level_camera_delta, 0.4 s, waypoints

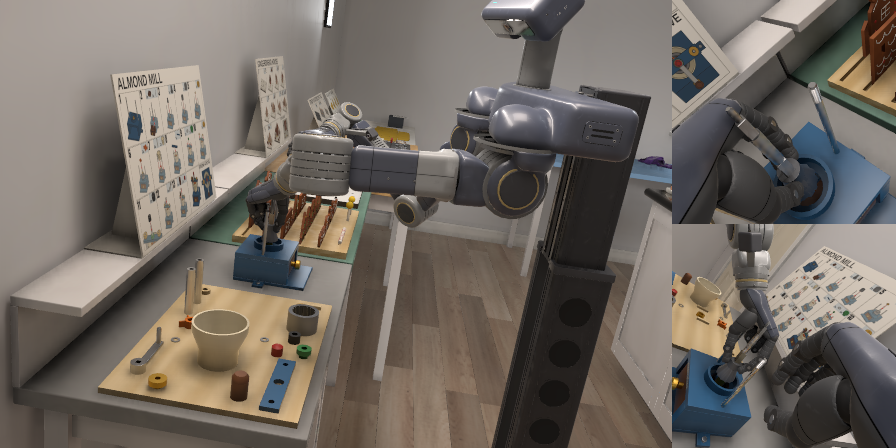R -31 333 1506, -27 85 -45, -39 -53 -75, 20, tips 15 30 124, 21 64 125, 4 64 125, -12 65 122, -28 67 109. L -94 430 1346, 8 97 24, 86 6 -51, 16, tips 15 -30 124, 23 -62 125, 6 -61 125, -10 -43 56, -22 -42 51. Base. Camera 549, 4 29 96, 99 -13 0

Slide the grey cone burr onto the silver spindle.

R500500500500500500501t500500500i500500499m500501499r500500500l500501500 L500503499500500500485t502490498i499507498m500503499r500501500l501500500 B500500500
